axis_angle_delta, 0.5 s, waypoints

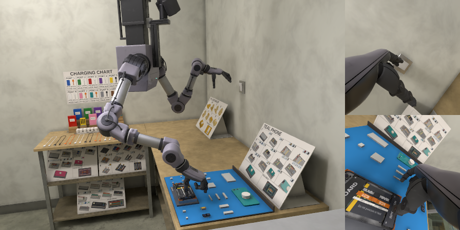R 362 -466 54, 0 0 -100, 97 25 0, 47, tips 15 4 124, 24 88 125, 5 44 74, -11 40 66, -27 38 59. L 481 344 445, 35 24 -91, -93 1 -36, 96, tips 15 12 123, 26 -105 124, 5 -106 125, -16 -106 122, -40 -102 103. Base. Camera 474 -1578 665, -18 96 -22, 98 17 -5

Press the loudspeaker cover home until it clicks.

right position: -0.6 0.1 -1.0; rotation: 0.89 0.33 0.33 0.4; gripper: 4.7; thumb: 0.0 0.1 0.0; index: 0.0 -0.1 0.0; middle: 0.0 0.0 0.0; ring: 0.0 0.0 0.0; little: 0.0 0.0 -0.1
left position: 0.0 0.1 0.1; rotation: -0.27 -0.88 0.39 0.3; index: 0.0 0.0 0.0; middle: 0.0 0.0 0.0
base: 0.0 0.0 0.0
